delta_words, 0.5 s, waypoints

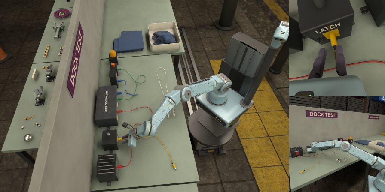R -182 1245 684, -80 60 3, 5 1 100, 25. Base. Camera 1297, -4 77 63, 100 5 0

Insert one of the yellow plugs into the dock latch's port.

R right 32 up 27 near 1 ccw 5 B500500500
